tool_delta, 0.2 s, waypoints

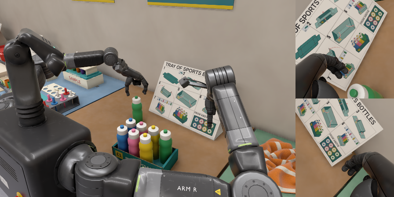R 206 457 683, 0 100 0, 31 0 95, 73, tips 15 3 125, 24 91 126, 6 91 125, -10 40 66, -21 39 60. L -79 517 1024, 0 100 0, -97 0 -25, 68, tips 15 -5 124, 24 -89 126, 6 -87 126, -10 -40 66, -21 -39 60. Base. Camera 699, -2 48 88, 100 4 0

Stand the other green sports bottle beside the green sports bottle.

R500500500500500500499t500501500i500500500m500500500r500500500l499500499 L500500532501500501466t500482500i500519500m500516500r500500500l500500500 B499500500
